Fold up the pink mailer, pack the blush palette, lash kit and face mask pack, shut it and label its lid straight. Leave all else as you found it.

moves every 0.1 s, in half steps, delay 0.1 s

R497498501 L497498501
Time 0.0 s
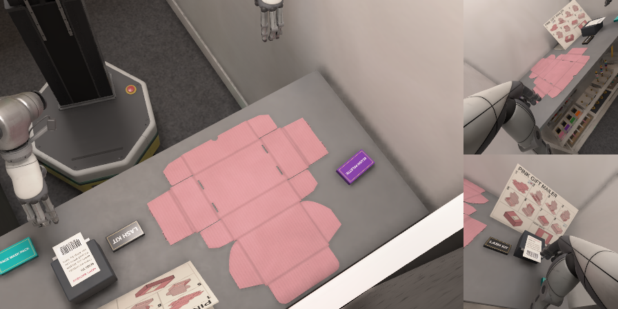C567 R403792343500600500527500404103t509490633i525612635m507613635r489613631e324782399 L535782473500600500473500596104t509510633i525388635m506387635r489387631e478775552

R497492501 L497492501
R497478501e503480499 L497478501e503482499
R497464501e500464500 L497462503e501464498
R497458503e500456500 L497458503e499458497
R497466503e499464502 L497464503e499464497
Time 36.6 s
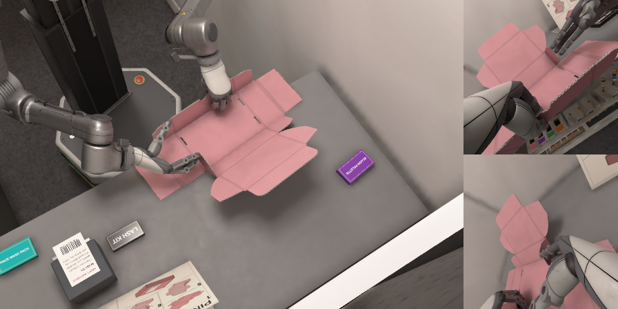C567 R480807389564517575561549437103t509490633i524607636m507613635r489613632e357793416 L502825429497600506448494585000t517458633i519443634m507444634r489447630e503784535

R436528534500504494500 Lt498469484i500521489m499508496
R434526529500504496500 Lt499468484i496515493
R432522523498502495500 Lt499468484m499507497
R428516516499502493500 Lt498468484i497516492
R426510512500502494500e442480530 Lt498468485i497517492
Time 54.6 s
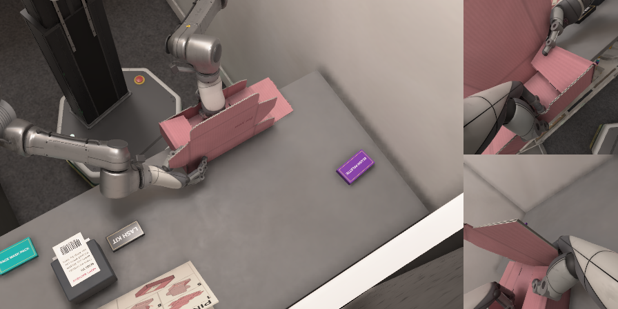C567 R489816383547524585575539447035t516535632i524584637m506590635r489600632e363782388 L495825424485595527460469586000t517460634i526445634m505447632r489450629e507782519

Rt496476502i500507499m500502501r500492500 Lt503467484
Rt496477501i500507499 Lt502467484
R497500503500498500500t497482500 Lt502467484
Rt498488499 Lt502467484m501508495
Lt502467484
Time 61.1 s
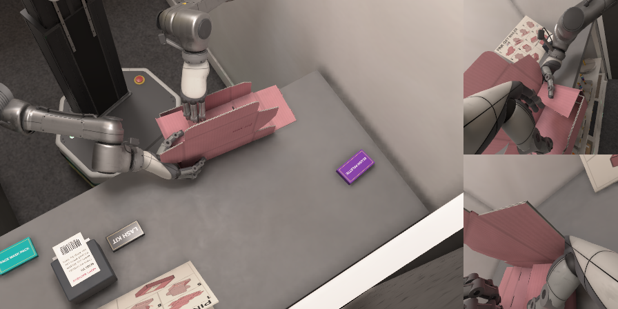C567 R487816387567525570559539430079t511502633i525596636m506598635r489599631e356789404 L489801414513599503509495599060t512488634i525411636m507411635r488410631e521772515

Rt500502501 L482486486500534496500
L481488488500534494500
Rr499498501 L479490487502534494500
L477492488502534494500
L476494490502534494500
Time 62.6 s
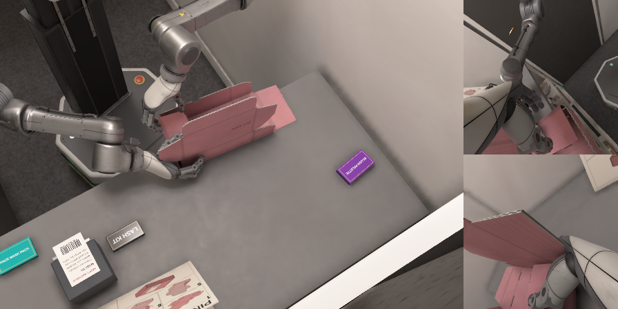C567 R487816387567524570559540430065t512510634i524588636m506593635r489599632e356789404 L471802405528595488585482550060t512488634i525411636m507411635r488410631e532752491

Rt500501500m500497500 L480528496500508500500
Rt500501500i500501500
Rt500501500m500498500
Rt499500500r500501500 L500498504500500500500
L501502503
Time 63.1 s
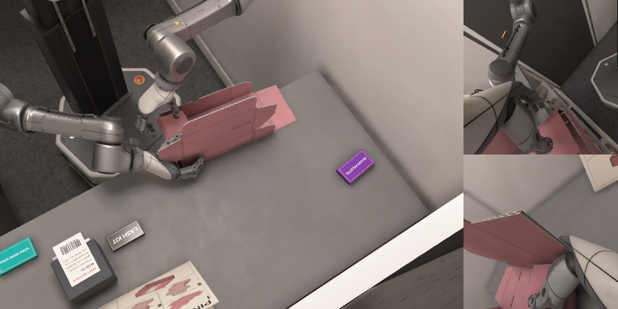C567 R487816387567524570559540430066t512509634i525589636m506593635r489600632e356789404 L468807403527595487587481545060t512488634i525411636m507411635r488410631e529754489

L499514502
Rr500501500 L501528503
L504530506
L510526508t500498500i500502500m500502500r500502500
Ri500501500r500501500 L511516509t500495500m500501500
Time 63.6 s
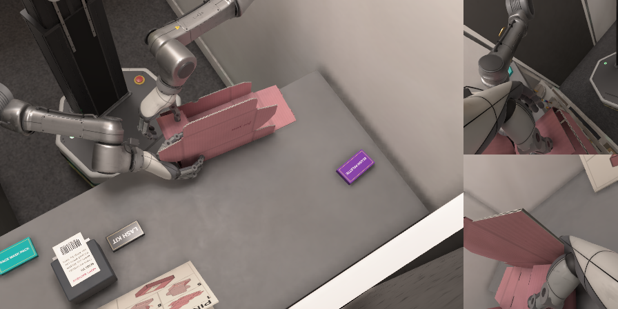C567 R487816387567524570559540430067t512508634i525589636m506593635r489602632e356789404 L469812404527595487587481545060t512488634i525411636m507411635r488410631e528756490

L513510510497500501500t501487499i500507499m500504499r500504500
L513510505493500512500t500498500i500502500m500503500
Rr500501500 L513512501489500521500t500492500i500505500m500503500r500503500
R497496497500492500500t500499500i500502500m500499500r500499500 L510514498486500524500t501483497i499509499m500505499
R493496491502484501500t500500499i500503500m500501500r500494500 L509518495485500526500t501481497i499510499m500505499r500502500
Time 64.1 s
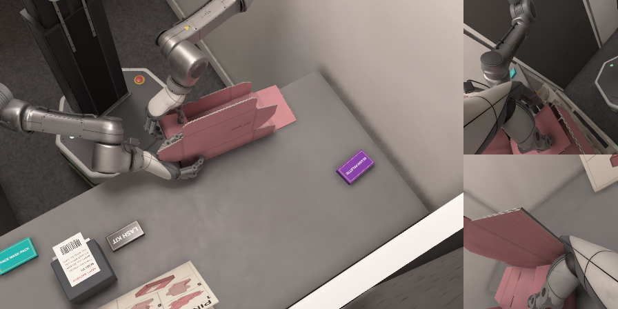C567 R487816387566524571560539430067t512508634i525590636m506593635r489603632e356789404 L472816405518597481589492546049t513482634i525418635m506415635r489415631e530757497

R490498487504482502500i500504500r500492500 L505520487487500527500t501480496i499510498m500507499r500507500
R491498485504482502500t500501500i500500499r500501500 L504522484489500521500t499506501i501497500m500500501r500502500
R492496488504484502500t500502501i500499500r500501500 L503522488493500512500t498507502i501499501m500498501r500504500
R493494491501486503500t501515500i500492500m500495500r500499500e509474454 L501526492496500505500t498503501i500502500m500499500r500505500
R494488493t502526497i499486499m500491499r500498500 L498524495t500496500i500504500r500501500
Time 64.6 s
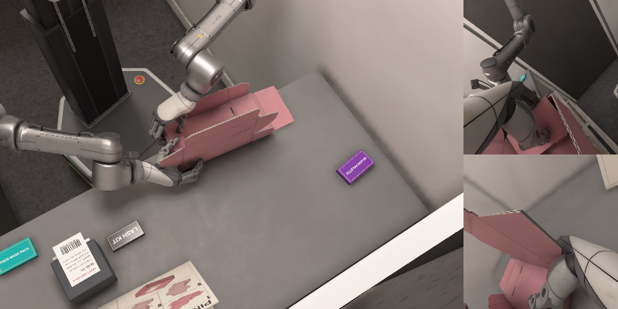C567 R485816384554523581570542442068t512509634i525592635m507595635r489599632e356782389 L472821401501596472588512545039t514475634i525421635m507419635r489419632e530759503

R493482495500496500500t502529495i499483499m500489499r500497500 L498522495t500494499m500501500r500502500
R494482498t498510498i499491499m500495499 L498520495t500495500i500503500m500501501r500502499
R496486498t497502500i500490499m500491500 L496516498t500496499i499505499m500502500r500502499
R498492499t496495502m500492500 L496512498t500495499i499507499r500502500
Rt496495501i501496500m500494500 L496510498t500494499i499507499m500503500r500501500
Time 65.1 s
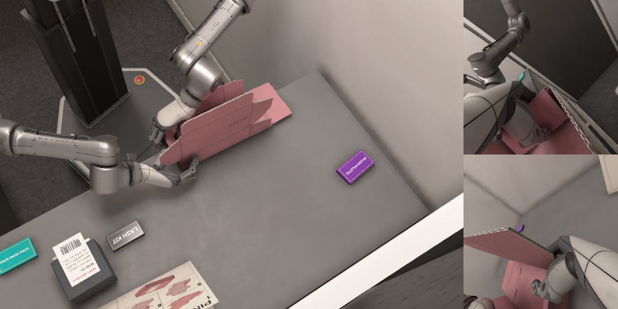C567 R484813383552523582571542443032t516532632i524577635m507585635r489596632e355779385 L472826399501596472588513545031t515470633i525424635m506421635r489422631e527761501

Rt496496501 L496508498t499494499m500502500
R498498504t497498501 L496508500t499493499i500506499m500503500r500502500
Rt497499500i500501500m500498500 L494506500t499492498i500507498m500503499
Rt498499500m500497500 L494504498t499491498i500508498m500503499
Rt498499500m500497500r500501500 L496502498t499491498i499509498r500502500
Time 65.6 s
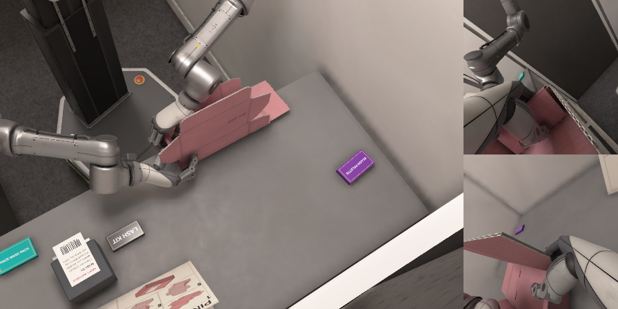C567 R484812383552523582571542443036t515527634i525576635m507582635r489596632e355779385 L471828398501596472588513545023t516466632i525427634m506425634r489425631e526762500

Rt499499500 L496500498t499490498m500502500
L498498499t499489497i499509498m500502500r500502500
Rt500499500 L498496499t499487497i500510498m500503500r500502500
R499498502r500501500 L500494500t499486496i499512497m500503499r500503499
L499492502t499485495i499513496m500504499
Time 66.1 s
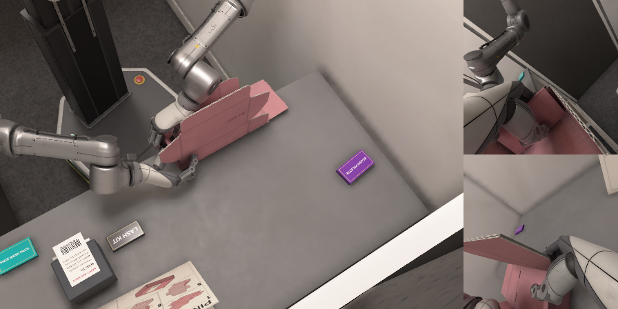C567 R484812383552523582571542443037t514525634i525577635m507582636r489597632e355779385 L470827398501596472588512545020t516464633i525428635m506428634r489428631e526763500

L499490502t499483495i499515496m500505499r500502500
L499490502t499482494i499515496
Rr500501500 L499492502t499481493i498515496r500502500
Rt500499500i500501500 Lt499479492i498516495m500505498r500503499
L501500503t499478492i498517495m500506498r500503499
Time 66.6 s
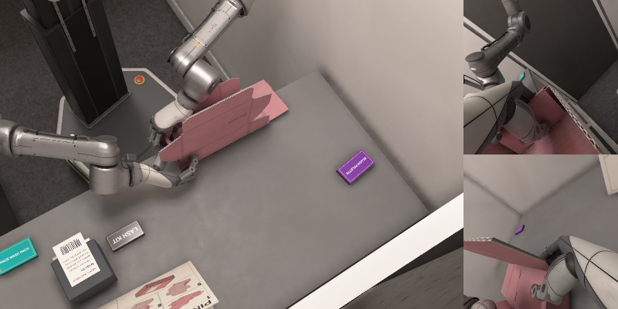C567 R484812382552523582571542443038t514525634i525577635m507582636r489598632e355779385 L470826398501596472588513545018t516464633i525430635m507430634r489430631e526762500

Rr500501500 L501506503t499477491
Rt499494500i500506500m499501499r500485500 L501508503t499475490i498517494
Rt498489500i500509500m499505499r500489500 L499506502t499474489i498518494m499506498
Rt498485500i500511501m499509499r500495499 L499504502t499473489r500502500
Rt498486500i500509501m499509500r500504499 Lt499472488i498519493m500506498
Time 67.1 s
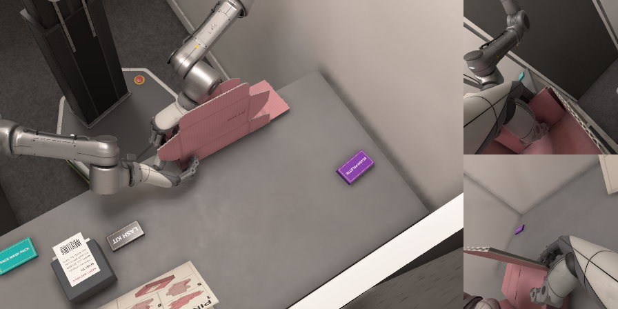C567 R484812383552523582571542444051t513517634i525584635m507585635r489588632e355779385 L470828398501596472588513545015t517463633i525432635m506432634r489431630e526763500

Rt498489499i500505500m500505500 Lt499471488i498519493m500507498r500502500
Lt499470487i498520493r500503499
Rt500502500m500499500 Lt499469486i497521492m499508497
Rt501506501 Lt499468485i497522492r500503499
R500500500 Lt499468485m500508497
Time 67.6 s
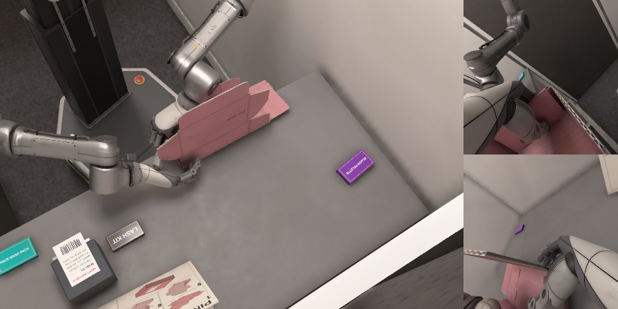C567 R484812383552523582571542444069t511506633i525591635m506591635r489592631e355779385 L470828398501596472588513545013t517461633i525433635m506432634r489432630e526763500

R498504490500494500500 Lt499468485
R494508482500490500500 Lt499468485
R496514490500492500500 Lt499468485i496520492
R498518499 Lt499477490i497514495m499505498r500502500
R496520505 Lt499493498i499503499m500502499r500501500
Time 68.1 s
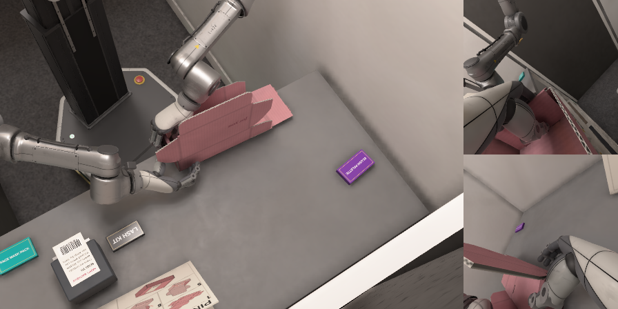C567 R483815380548522585574542447064t512511634i525591635m506591635r489592631e357778382 L470827398501596472588513545012t517462633i526434635m507433634r489432631e526763500

R495522507 Lt500500499i501499500m500500499r500501499
Lt500500499i501499500m500500499r500500499
Lt500500499i500499500m500500499
Lt500499500r500500499
Lt500501500i500497500m500498500r500498500
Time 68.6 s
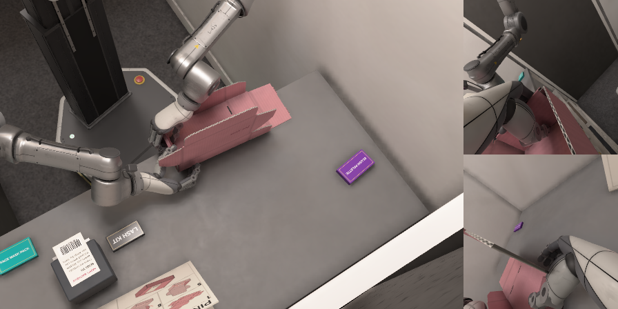C567 R483817380548522585573543448063t512511634i525591635m506591635r489592631e359778382 L470828398501596472588512545018t516465633i527431635m507430634r489430631e526762499

Lt499507501i499494500m500493501r500494500
Lt498509501i499493500m499491501r500492500
R494510508 Lt499508501i499497500m499494501r500495500
Lt499506501m500499501r500499501
Lm500502500r500502501
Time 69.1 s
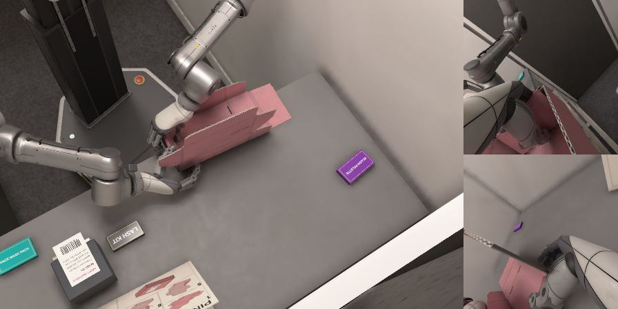C567 R483817380548522585573543448064t512511634i525591635m506591635r489592631e358778382 L470828398501596472588512545036t514475634i526425635m506422635r489422631e526763500

Lt500501500m500503500
Rt500499499
R495506507 Lt500498499
R496496505 Lt501497499
R498486504 Lt500499499i499501500m500501500r500503500
R500480504 Li499504500m500504500r500506500
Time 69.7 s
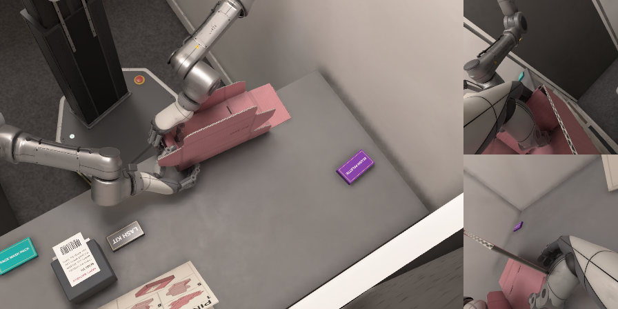C567 R483816380547522585573543448064t512511633i525591635m506591635r489592631e358778382 L470828398501596472588512545036t514477634i525425635m506425635r489424632e526763500

R500480504t500499501
R500486504 Lt500500501i500504500m500504500r500501500
Rt500500501 Li500504500m500504500
Li500499500m500504500
Rt500501500 Lt500499500i500499500m500505500
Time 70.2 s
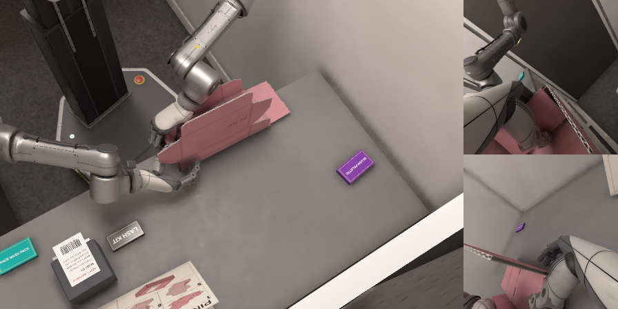C567 R483813380548523585574542447065t512509634i525591635m506591635r489592631e357777381 L470828398501596472588512545033t514479634i525429635m506430635r489428632e526763500

Rt500501500 Lt501488498i500505499m500501499r500502499
Lt503473493i499514496m500505497r500504499
Lt504462487i498520493m500508496r500505498
Lt502469488i498519493m500508497r500504499
Lt501477490i497519492m500509497r500503499
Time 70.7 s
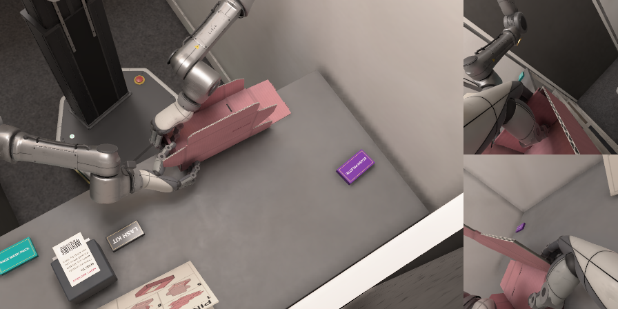C567 R483813380548523585574542447064t512510634i525591635m506591635r489592631e357777381 L470828398501596472588512545010t517462631i524436634m506435633r489431630e526763500

Lt500478491i497520492m499509497
Lt500477490i497520492m499510497r500502500
Lt500475490i499521492
Lt500473489m500510497
Lt500472488i497521491m500510496r500502500
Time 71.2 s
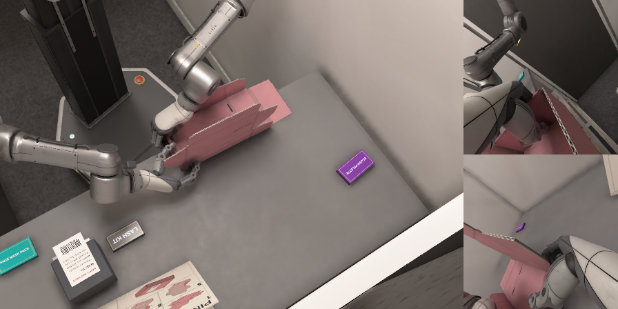C567 R483813380548523585574542447064t512510634i525591635m506591635r489592631e357777381 L470828398501596472588512545007t517462632i524439634m506438634r489435630e526763500

Lt500471487i492517492
Lt501470487i491516493
Lt501470487r500502500
Lt500471487i496519491
R502498501 L500500500t500471488m500510496
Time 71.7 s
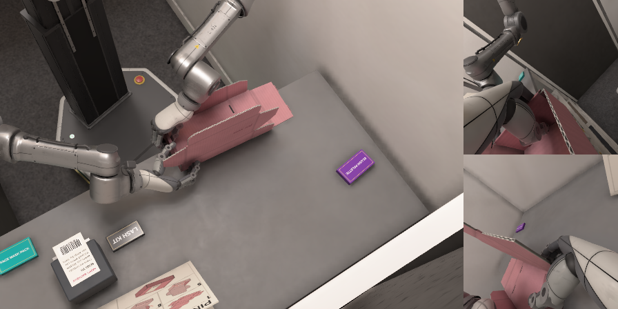C567 R483813380548522585574542447064t512510634i525591635m506591635r489592631e357777381 L470828398501596472588512545007t517462632i525440635m506439634r489437630e526763500

R508498492499498502500 L506500492500498500500t499471487m500510495r500502499
R513498484500494500500 L510498482500494500500t499471487i503521490
R520498478498492499500 L514500476500492500500t499472487r500502500
R521498476498494499500 L515500474500492500500t498472487r500501500
R520498478500494500500 L514498476498494499500t497472488
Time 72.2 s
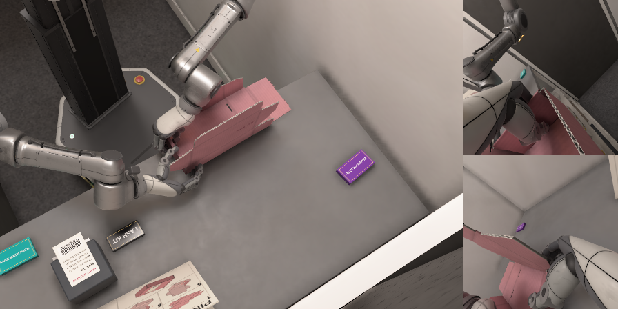C567 R485813377544523587576542450064t512510634i525591635m506591635r489592631e362776379 L472828394502596472587512548006t517462632i519440634m507439634r489439630e525762497

R516498483500494500500 L512498481498496499500t497473488r500502500
R508498490 L506498490t496473488
L503498499500498500500t496473488
Lt495473488r500502499
Lt495473488
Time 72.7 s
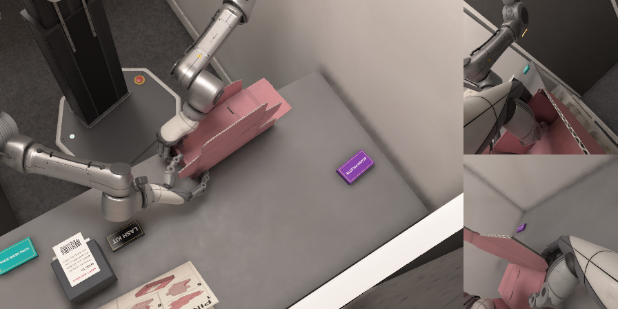C567 R489813373541523588578542453064t512510634i525591635m506591635r489592631e368775376 L475828389503596473585512551006t517462632i519440634m507440634r489440630e524762494

Lt494473488
Lt494473488m499510495
Lt491481493i503515494m499507496r500501500
Lt492486495i504511496m500506497r500500501
Lt493490497i503508497m500504498
Lt494492498i501504499
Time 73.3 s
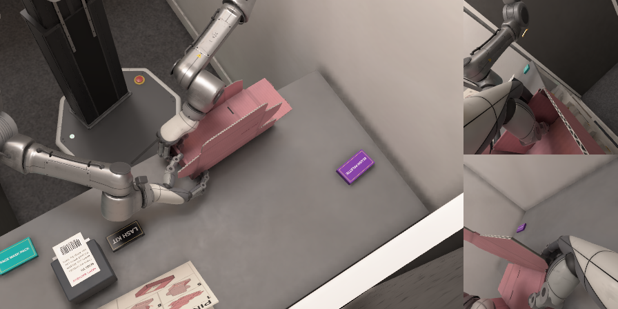C567 R489813373541523588578542453064t512510634i525591635m506591635r489592631e368775376 L475828389503596473585512552006t517463632i523440635m506440633r489440630e524762495

Lt495494498i500503499m500503499
L499500502t495495498i500502499m500502499
Lt496496499i499503499m500501499
R502498510500498500500 Lt496497499
R507500520500496500500 Lt496497500m500501500
R507506520500496500500 Lt497496499
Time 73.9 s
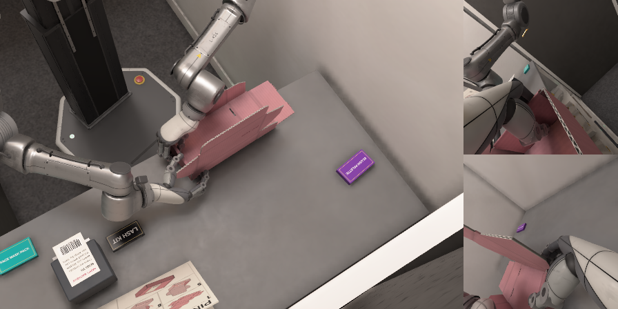C567 R489813373541523588578542453064t512510634i525591635m506591635r489592631e368775376 L475828389503596473585512552009t516464633i525440635m506440634r489440631e524762495

R502514512 Lt497496499
R500518504 Lt497495499
R499516502m501500500 L499502502t497496499
R499514502 L499504502t497496499
R497518503 Lt497496499
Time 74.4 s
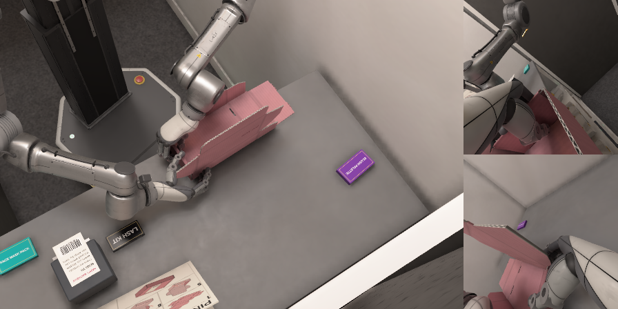C567 R490816376539522589579542455066t512509634i525591635m506591635r489592631e370776377 L475828389503596472585512552009t516465633i524440635m506440634r489440631e524762494

R495522502t501504500 L499504502t497496499
R495524502 Lt497496499
R495524502t501507500 Lt497496499
R492522503t501509500 Lt497496499
Rt502511500 Lt497496499
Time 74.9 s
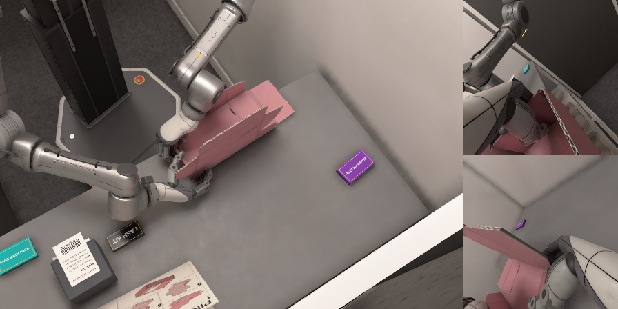C567 R491817375539521589578544455070t511504633i525591635m507591635r489592631e372776377 L475828390503596472585512552009t516465633i524440635m506440634r489440631e524762494

Rt502512500 Lt497496499
Rt502513500 Lt499498500i500502500m500501500
Rt502514500 L502502501t500500499i500499500m500499500
Rt502514500 L502500501t500501500r500499500
Rt502515500 L500496500m500499500
Rt503516500 Lt500501500i500499500m500499500r500498500
